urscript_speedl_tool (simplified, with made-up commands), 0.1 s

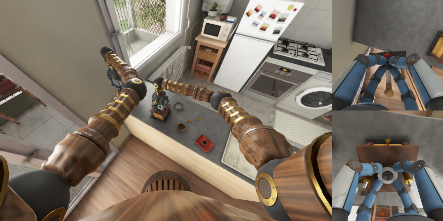R -50 836 607, 0 100 0, -35 0 94, 43, tips 0 -31 178, 31 0 179, 1 32 178, -31 0 179. L -378 695 723, 0 100 -1, 84 0 54, 17, tips 0 17 178, 17 0 178, 0 -20 179, -19 0 179. Base. Camera 1867, 0 83 56, 100 0 0

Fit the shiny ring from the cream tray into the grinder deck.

right: speedl(in_tool([0.000, 0.000, 0.000, 0.00, 0.00, 0.00]), a=5)
right: rq_move(216)
right: set_thumb([0.000, -0.040, 0.015])
right: set_index([0.060, -0.005, 0.025])
right: set_middle([0.005, 0.060, 0.025])
right: set_ring([-0.065, -0.001, 0.025])
left: speedl(in_tool([0.000, 0.000, 0.000, 0.00, 0.00, 0.00]), a=5)
left: rq_move(252)
left: set_thumb([0.000, 0.000, 0.000])
left: set_index([0.000, 0.000, 0.000])
left: set_middle([0.000, 0.000, 0.000])
left: set_ring([0.000, 0.000, 0.000])
set_base([0.000, 0.000, 0.00])
